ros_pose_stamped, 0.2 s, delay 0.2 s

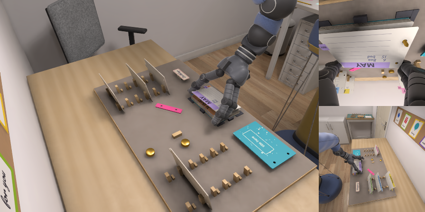R 754 -111 53, 64 -6 -77, 14 99 4, 144, tips 0 -90 175, 15 67 179, -15 86 179. Base. Camera 1160 328 571, -35 -66 -67, -87 50 -3
pose: {position: {x: 0.7535, y: -0.1111, z: 0.0528}, orientation: {x: 0.075, y: 0.937, z: -0.006, w: 0.341}}
gripper: {position: 0.1437}
thumb: {thumb_x: 0.0000, thumb_y: -0.0900, thumb_z: 0.1745}
index: {index_x: 0.0152, index_y: 0.0666, index_z: 0.1795}
middle: {middle_x: -0.0152, middle_y: 0.0858, middle_z: 0.1786}
base: {forward: 0.0000, left: 0.0000, turn_left: 0.000}

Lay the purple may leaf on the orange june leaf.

pose: {position: {x: 0.7530, y: -0.1117, z: 0.0521}, orientation: {x: 0.072, y: 0.937, z: -0.009, w: 0.341}}
gripper: {position: 0.1458}
thumb: {thumb_x: 0.0000, thumb_y: -0.0910, thumb_z: 0.1745}
index: {index_x: 0.0152, index_y: 0.0678, index_z: 0.1795}
middle: {middle_x: -0.0152, middle_y: 0.0878, middle_z: 0.1786}
